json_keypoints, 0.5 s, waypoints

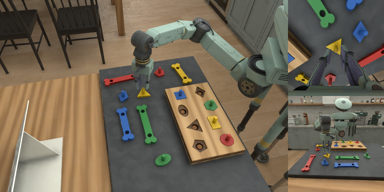R 728 77 70, 0 0 -100, 99 -16 0, 27. Base. Camera 555 789 822, 15 -64 -75, -98 -22 -1
{"arm": {"points": [727.5, 77.1, 190.3, 704.7, 81.0, 70.2, 751.1, 73.5, 70.4]}, "base": [0.0, 0.0, 0.000]}

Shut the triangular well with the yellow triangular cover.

{"arm": {"points": [727.7, 77.1, 161.1, 704.8, 81.0, 41.0, 751.2, 73.5, 41.1]}, "base": [-0.1, -0.1, 0.000]}
